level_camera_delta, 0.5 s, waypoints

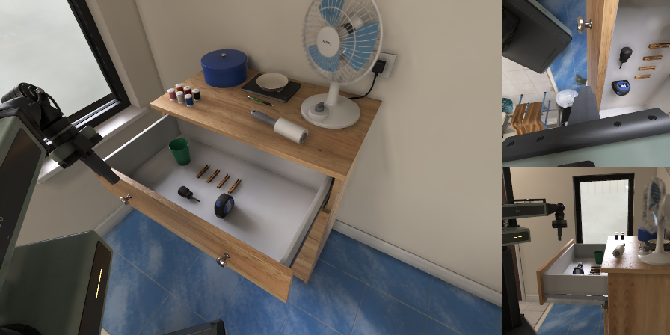R -405 513 461, 49 85 -19, 37 0 93, 0. Camera 724, -3 72 69, 100 4 0

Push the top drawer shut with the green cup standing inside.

R499544500500500500500
